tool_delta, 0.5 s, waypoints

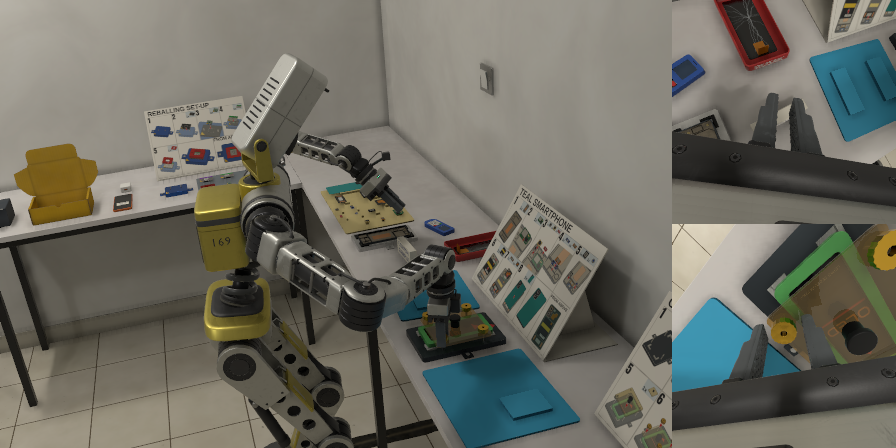R 154 1002 1475, 0 100 0, 26 0 97, 38. L 100 887 2001, 66 70 -27, -38 0 -93, 14. Base. Camera 1835, -4 42 91, 99 10 0

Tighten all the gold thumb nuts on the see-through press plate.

R453526461500500624500 L500500500 B500500500
